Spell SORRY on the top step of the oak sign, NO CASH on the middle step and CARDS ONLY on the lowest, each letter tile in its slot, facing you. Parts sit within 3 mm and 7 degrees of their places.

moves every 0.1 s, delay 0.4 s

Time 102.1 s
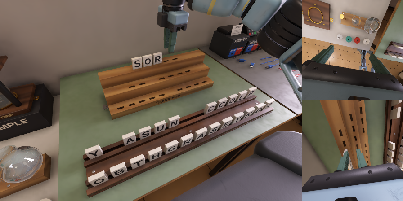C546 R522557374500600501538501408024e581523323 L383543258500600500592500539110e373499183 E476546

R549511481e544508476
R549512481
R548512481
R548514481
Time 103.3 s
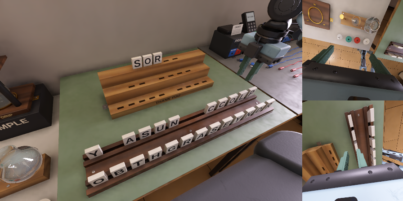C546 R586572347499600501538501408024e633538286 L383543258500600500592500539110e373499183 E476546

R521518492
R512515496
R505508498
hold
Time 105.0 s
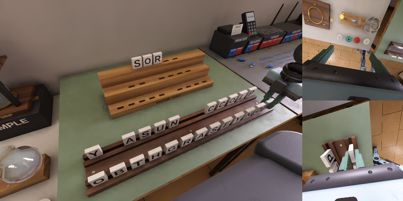C546 R609595338500600500538501408012e641542267 L383543258500600500592500539110e373499183 E476546

hold
R500485500
R499468501e499502503 Le499500500
R494458503e497501510
R488457506
R475466512
R462476519
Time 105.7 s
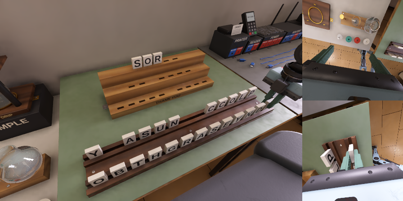C546 R609590338500600500538501408011e641542268 L383543258500600500592500539110e373499183 E476546

R456483522
R454486522
R454489522
R454490522
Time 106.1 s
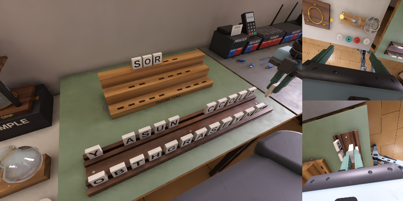C546 R600575342500600500538501408011e636540280 L383543259500600500592500539110e373500183 E476546

R454490523e469488534
R454491523e467488533
R454492523e465487530
R454493522
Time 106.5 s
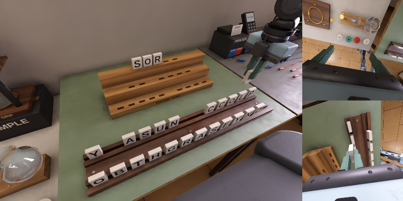C546 R581569352500600500538500408011e626535297 L383543259500600500592500539110e373500183 E476546

R454493523
R454494523
R454495523
R454496523
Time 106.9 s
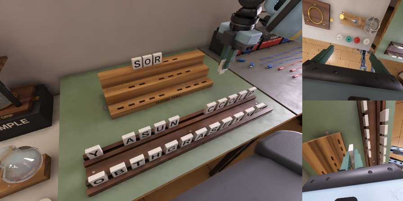C546 R560565362500600500538500408011e610530311 L383543259500600500592500539110e373500183 E476546

R453497523
R454499522
R459501520e450492509
R466503517
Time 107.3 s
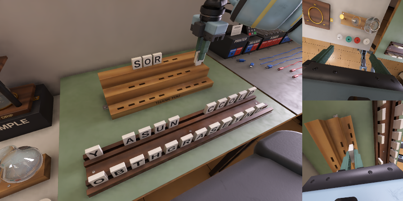C546 R540562373500600500538500408011e590527321 L383543259500600500592500539110e373500183 E476546

R476504512
R486507508
R494506504
hold
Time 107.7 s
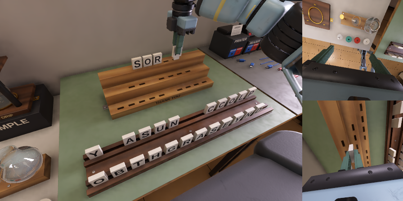C546 R521562382500600500538500408011e569524326 L383543258500600500592500539110e373500183 E476546

hold
hold
R501505500
R501510500
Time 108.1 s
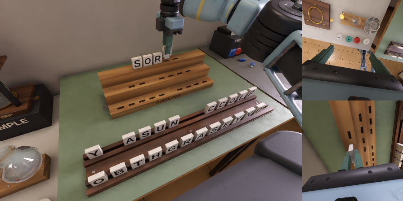C546 R516564385499600500538500408011e563525326 L383543258500600500592500539110e373500183 E476546

R501514500
R500514500
R500509500
hold
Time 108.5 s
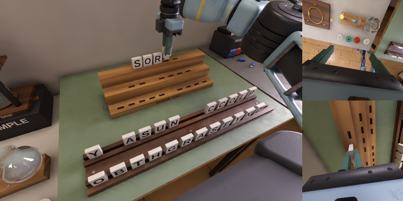C546 R516566385499600500538500408011e564526326 L383543258500600500592500539110e373500183 E476546

R500500500
hold
R500501500500500500513
hold
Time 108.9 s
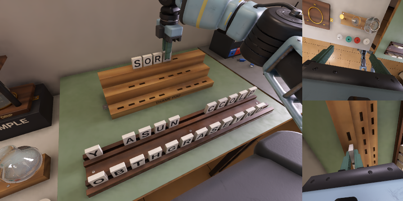C546 R516570385499600500538500408011e565528327 L383543258500600500592500539110e373500183 E476546

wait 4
R500483500
R498468497
R488468482
R479478467
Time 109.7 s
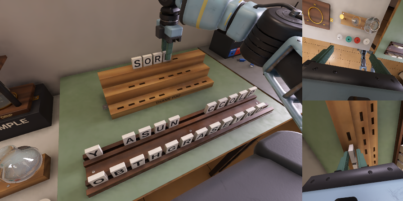C546 R516570385499600500538500408024e565528327 L383543258500600500592500539110e373500183 E476546

R475488460e508493498
R474497457e506496499
R473503455e502499500
R472506455e499501500
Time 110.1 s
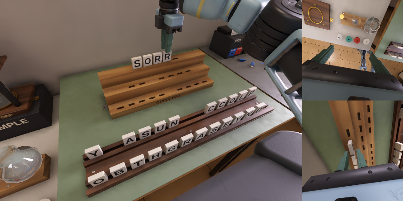C546 R512559380499600500538501408024e565523326 L383543258500600500592500539110e373500183 E476546

R472508456e496501500
R473510456
R473512456
R473512457
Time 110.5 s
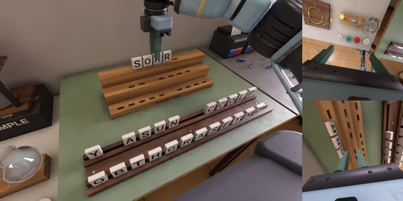C546 R500558361500600501538501408024e566522325 L383543259500600500592500539110e373500183 E476546

R473513457
R473513457e481500499
R474514457
R474515458
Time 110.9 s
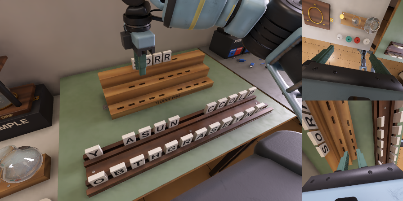C546 R488563342500600501538501408024e561524326 L383543259500600500592500539110e373500183 E476546

R474517458
R474519458
R475520459e470504494
R476521461
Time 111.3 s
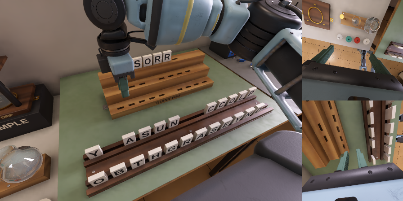C546 R476569324500600501538501408024e551525326 L383543259500600500592500539110e373500183 E476546

R479521466
R483521472
R488518482
R494515489
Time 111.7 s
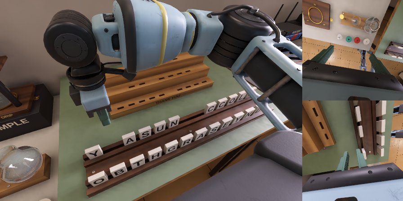C546 R465577306500600501538501408024e538527323 L383543259500600500592500539110e373500183 E476546

R498508496
hold
hold
R500511500
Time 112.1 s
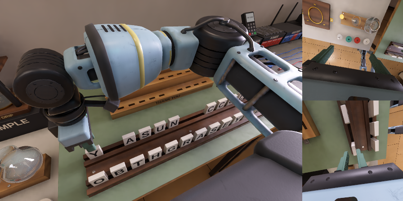C546 R458586295500600501538501408024e530532321 L383543259500600500592500539110e373500183 E476546

R500520500
R500520500
R500514500500500500476
R500508500
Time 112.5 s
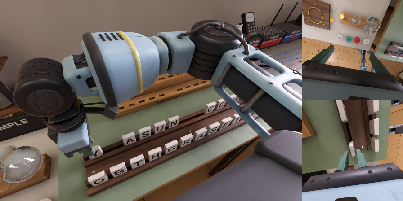C546 R457588295500600501538501408024e530533321 L383543259500600500592500539110e373500183 E476546

hold
hold
hold
hold
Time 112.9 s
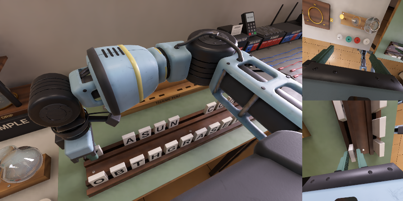C546 R458595295500600501538501408016e530537322 L383543259500600500592500539110e373500183 E476546

R500485501e502488500
R503470503
R515466512
R528471523
R534474529
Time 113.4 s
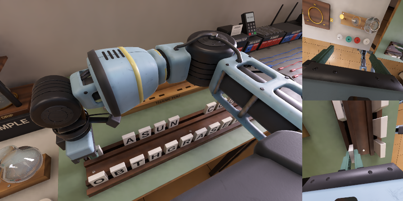C546 R458593295500600501538501408011e530535321 L383543259500600500592500539110e373500183 E476546

R535476530
R535478530e540489506
R534479531e540489503
R534480533
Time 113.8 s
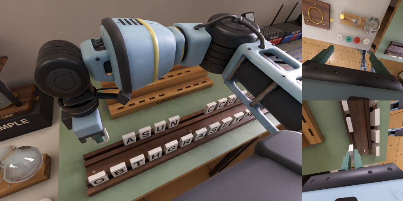C546 R468580303499600501538501408011e542529325 L383543259500600500592500539110e373500183 E476546

R534480533
R533480534
R532480535
R532482535e530496496
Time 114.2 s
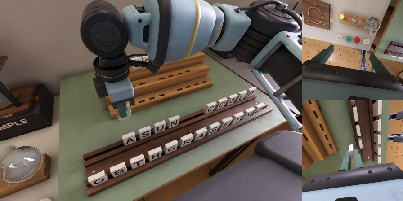C546 R483570317499600501538501408011e559525326 L383543259500600500592500539110e373500183 E476546

R532483536e526494495
R531483537
R530484539
R528485540
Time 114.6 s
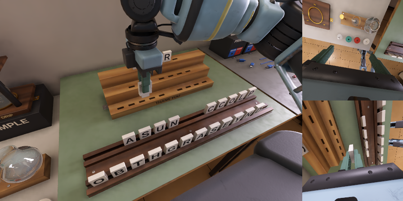C546 R498562331499600500538501408011e573524325 L383543259500600500592500539110e373500183 E476546

R528486541e511491495
R526488542e506486495
R525490544e500492498
R521495546e492497501
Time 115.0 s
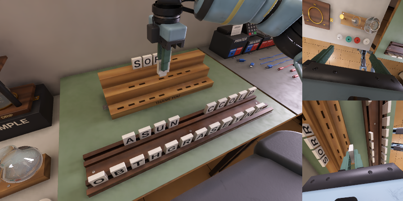C546 R512554348499600500538500408011e581522323 L383543259500600500592500539110e373500183 E476546

R518500547
R512507547
R507516545
R501525536
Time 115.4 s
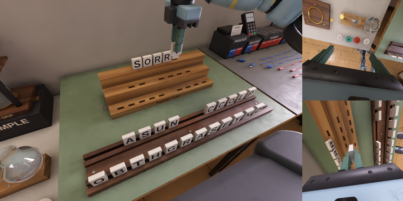C546 R523550367499600500538500408011e581519322 L383543259500600500592500539110e373500183 E476546

R497529525
R496526514
R496519507
R498510502
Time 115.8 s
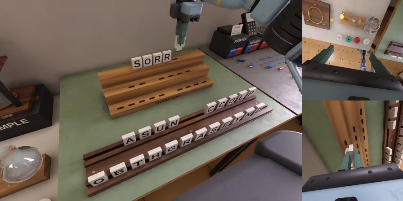C546 R527556385499600499538500408011e571521325 L383543259500600500592500539110e373500183 E476546

hold
hold
hold
hold
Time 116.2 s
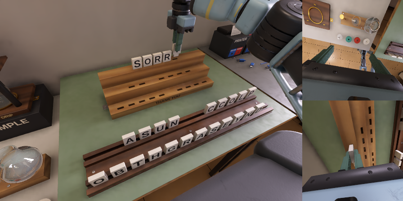C546 R526565389499600500538500408011e567525326 L383543259500600500592500539110e373500183 E476546

R500505500
R499511500
R500514500
R500513500
R500508500e503499500
R500503500e501497499
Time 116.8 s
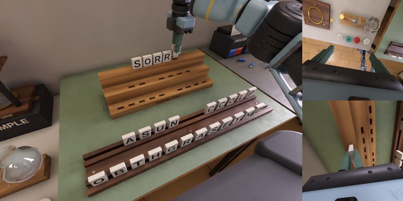C546 R526566389499600500538500408011e568527326 L383543259500600500592500539110e373500183 E476546

hold
hold
R500501500500500500513
hold
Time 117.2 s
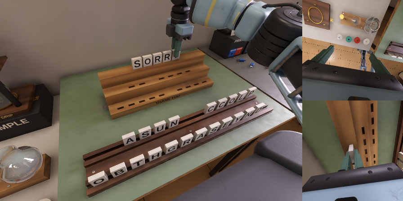C546 R526570389499600500538500408011e569527326 L383543259500600500592500539110e373500183 E476546

hold
hold
hold
hold
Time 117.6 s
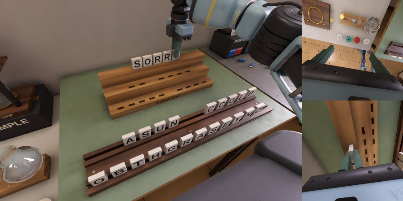C546 R526571389499600500538500408022e569528326 L383543259500600500592500539110e373500183 E476546

R500484500
R499469497
R497468481
R496479464
R497492455
R496504451e533501494
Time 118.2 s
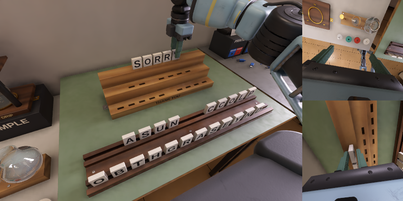C546 R526566389499600500538500408024e568525326 L383543259500600500592500539110e373500183 E476546

R495512449e531503493
R494516449
R495518450
R495521452
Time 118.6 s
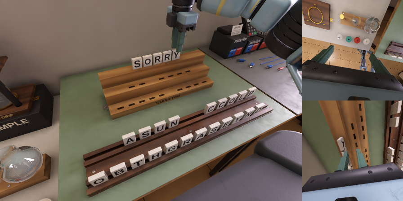C546 R524559374500600501538501408024e582523323 L383543259500600500592500539110e373500183 E476546

R495523453
R495524453e510507497
R496525453e508507498
R496526455e505507499
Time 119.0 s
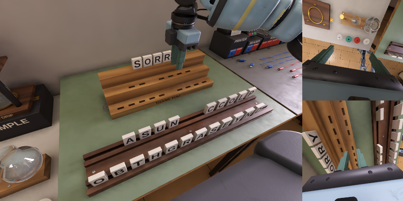C546 R521566352500600501538501408024e591526321 L383543259500600500592500539110e373500183 E476546

R496526462e502507500
R497524469
R497519479
R499515488
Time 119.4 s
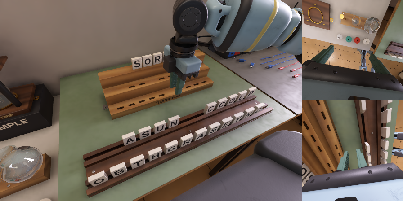C546 R519576332500600501538501408024e595530320 L383543259500600500592500539110e373500183 E476546

R499509495
hold
R500500500
hold
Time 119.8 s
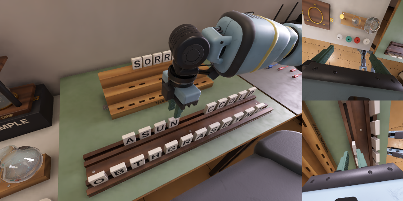C546 R517586321500600501538501408024e595533320 L383543259500600500592500539110e373500183 E476546

R500501500
R500510500
R500519500
R500519501
R500514500500500500476
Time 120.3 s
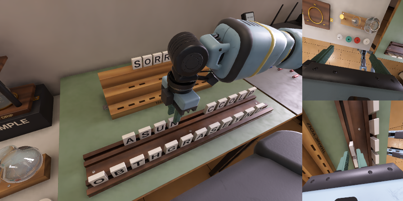C546 R517587320500600501538501408024e595533320 L383543259500600500592500539110e373500183 E476546

R500508500
hold
R500502500
hold
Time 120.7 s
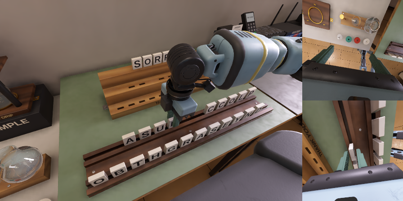C546 R517595320500600501538501408018e594537321 L383543259500600500592500539110e373500183 E476546

hold
R500485500
R498468502e500482499
R491460509
R482462518
R472471527
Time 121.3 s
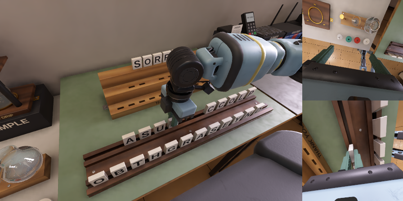C546 R517595320500600501538501408011e595536321 L383543259500600500592500539110e373500183 E476546

R465479533
R462487535
R462490537e459493507
R462493538e457495505
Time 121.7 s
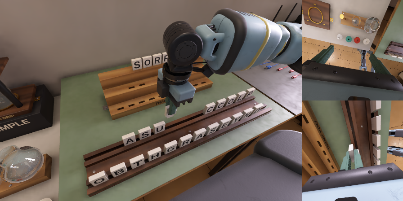C546 R512579326500600501538501408011e587530323 L383545259500600500592500539110e373500183 E476546

R462496537e455498503
R465501533e458500501
R471504528e462501499
R480508520e476504498
